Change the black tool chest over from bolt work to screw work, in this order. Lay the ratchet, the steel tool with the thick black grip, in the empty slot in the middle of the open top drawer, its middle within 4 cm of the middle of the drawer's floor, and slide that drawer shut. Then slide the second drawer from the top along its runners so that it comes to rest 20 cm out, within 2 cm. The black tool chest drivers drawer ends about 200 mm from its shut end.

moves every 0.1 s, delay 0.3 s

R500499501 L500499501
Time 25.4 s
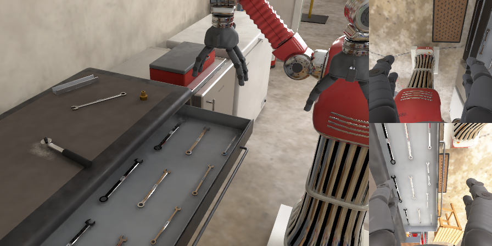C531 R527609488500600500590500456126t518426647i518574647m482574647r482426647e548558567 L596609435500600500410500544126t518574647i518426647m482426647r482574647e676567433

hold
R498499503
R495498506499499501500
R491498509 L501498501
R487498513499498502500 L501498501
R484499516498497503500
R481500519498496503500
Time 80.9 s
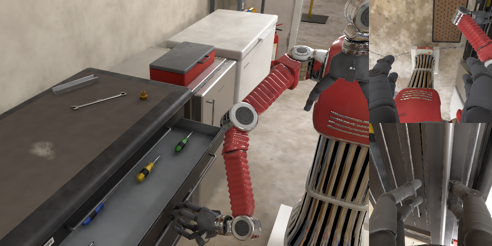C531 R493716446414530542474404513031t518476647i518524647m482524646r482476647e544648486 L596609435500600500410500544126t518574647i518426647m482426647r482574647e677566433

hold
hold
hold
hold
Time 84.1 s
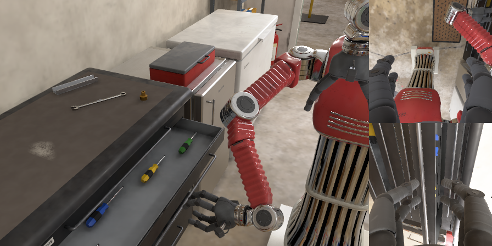C531 R506699440414530541473404513042t518471647i518529647m482529647r482471647e543636483 L596609435500600500410500544126t518574647i518426647m482426647r482574647e677566433

hold
hold
hold
hold
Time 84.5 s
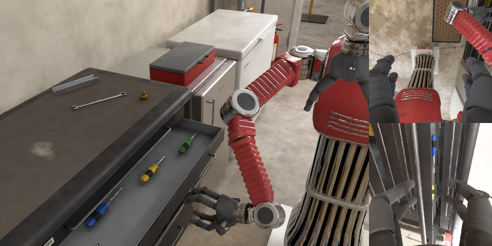C531 R506697439414530542474404513055t518464647i518535647m482535647r482465647e543635482 L596609435500600500410500544126t518574647i518426647m482426647r482574647e677566433

hold
hold
hold
hold
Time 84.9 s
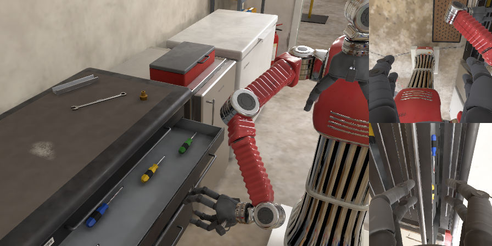C531 R506697439414529542474404513055t518464647i518536647m482535647r482465647e543635482 L596609435500600500410500544126t518574647i518426647m482426647r482574647e677566433

hold
hold
hold
hold
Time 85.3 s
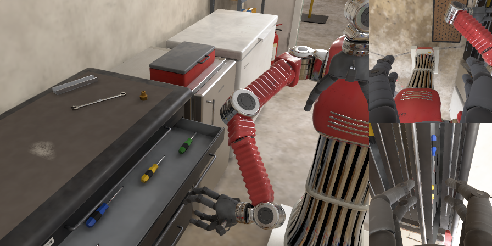C531 R506697439414529542474404513055t518464647i518536647m482535647r482465647e543635482 L596609435500600500410500544126t518574647i518426647m482426647r482574647e677566433

done
